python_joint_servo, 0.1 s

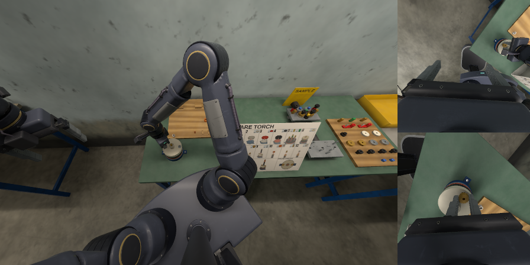R joints -18 44 10 110 -39 42 -40, 398 -37 116, 0 0 -100, 99 14 0, 24. L joints -14 4 1 92 -19 89 16, 384 226 409, 0 0 -100, 0 -100 0, 110. Torso joints 587. Base. Head -32 59. Camera 30 -35 765, 44 -27 -86, -52 -85 0
right.servo_j([-0.318, 0.772, 0.167, 1.918, -0.674, 0.735, -0.699])
right.gripper.move(0.024)
left.servo_j([-0.241, 0.069, 0.018, 1.609, -0.339, 1.558, 0.280])
left.gripper.move(0.110)
torso.move(0.587)
base.move(0.000, 0.000, 0.000)
head.move(-0.552, 1.028)

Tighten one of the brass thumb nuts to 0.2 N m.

right.servo_j([-0.412, 0.767, 0.049, 1.918, -0.566, 0.695, -0.293])
right.gripper.move(0.013)
head.move(-0.550, 1.028)
